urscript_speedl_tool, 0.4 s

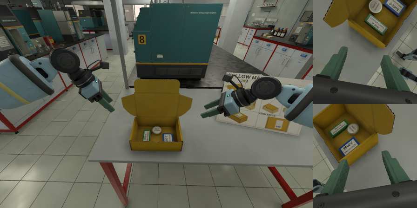R 214 336 400, -62 72 32, 49 3 87, 59. L -191 301 400, 39 91 16, 39 -1 -92, 60. Base. Camera 1393, 0 60 80, 100 0 0

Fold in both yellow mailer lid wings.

speedl(in_tool([0.076, 0.148, 0.048, 0.07, 0.05, -0.09]), a=5) # right
rq_move(119) # right
speedl(in_tool([0.103, -0.176, 0.025, 0.01, 0.00, -0.01]), a=5) # left
rq_move(125) # left
set_base([0.000, 0.000, 0.000])
